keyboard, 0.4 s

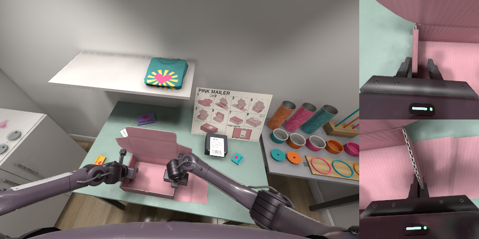R -15 820 233, 1 100 5, 98 0 -19, 3. L -253 801 294, 8 91 41, 98 0 -20, 42. Base. Camera 835, 0 78 62, 100 0 0

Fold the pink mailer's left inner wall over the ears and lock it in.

R> z25 L> x30
